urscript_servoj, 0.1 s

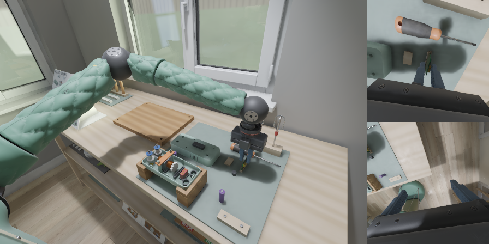R joints -3 118 22 115 -57 93 -148, 564 -478 317, 0 0 -100, 0 -100 0, 110. L joints 110 10 -110 90 110 -74 79, 759 -153 58, 0 0 -100, 9 -100 0, 16. Torso joints 453. Base. Camera 263 -335 553, 60 59 -54, 67 -74 -7
servoj([-0.0493, 2.0569, 0.3791, 2.0158, -1.0024, 1.6197, -2.5749]) # right
rq_move(0) # right
servoj([1.9243, 0.1812, -1.9285, 1.5770, 1.9263, -1.2863, 1.3755]) # left
rq_move(219) # left
set_torso([0.453])
set_base([0.000, 0.000, 0.0000])

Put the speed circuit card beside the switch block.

rq_move(255) # left
set_base([0.000, 0.000, -0.0003])
